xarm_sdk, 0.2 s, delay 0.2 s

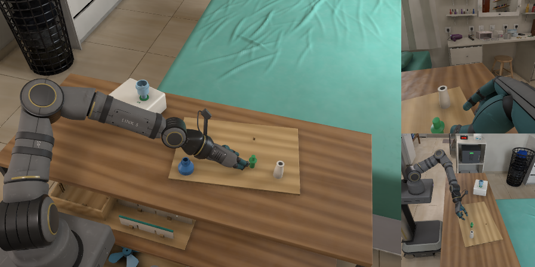R 448 -370 87, 60 -40 -69, -55 -83 0, 16, tips 13 19 104, 13 59 105, 5 37 63. Base. Camera -204 -451 882, 65 20 -73, 28 -96 -1
arm.set_servo_cartesian([448.1, -370.3, 87.0, 180.0, -46.5, -33.5])
arm.set_gripper_position(170)
arm.move_thumb(12.5, 19.2, 104.5)
arm.move_index(12.7, 59.4, 105.4)
arm.move_middle(5.3, 36.5, 62.6)
base.move(0.0, 0.0, 0.0)

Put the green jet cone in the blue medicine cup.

arm.set_servo_cartesian([458.5, -377.0, 77.4, 180.0, -46.5, -33.5])
arm.set_gripper_position(144)
arm.move_thumb(12.5, 22.2, 104.0)
arm.move_index(12.7, 56.4, 104.9)
arm.move_middle(5.3, 37.3, 62.1)
base.move(0.0, 0.1, 0.0)
